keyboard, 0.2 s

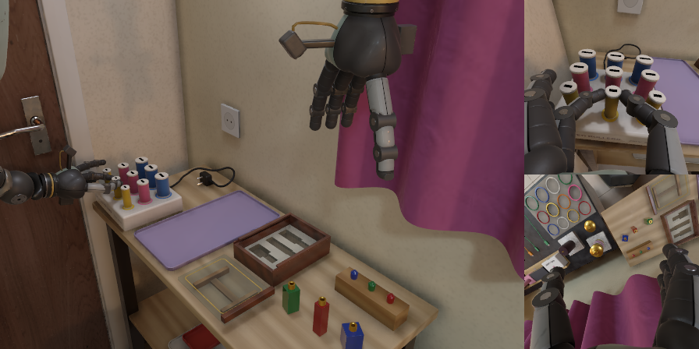R 114 221 512, 0 100 0, -27 0 96, 126, tips 0 -75 145, 23 74 147, 0 74 147, -23 74 147. L -388 574 1043, 72 27 64, 66 0 -75, 16, tips 0 19 144, 23 -78 145, 0 -15 146, -23 -88 141. Base. Camera 673, 0 47 88, 100 0 0

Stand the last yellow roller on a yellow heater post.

L> r1 thumb 0 7 2 middle 0 -10 4
